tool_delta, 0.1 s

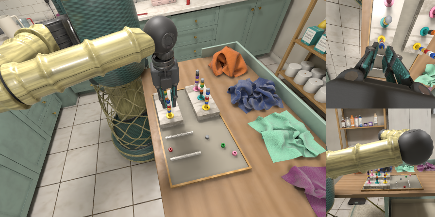R -27 414 406, 0 100 0, 100 0 9, 21. Camera 1383, -8 75 66, 99 11 0

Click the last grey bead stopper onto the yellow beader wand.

R488515477
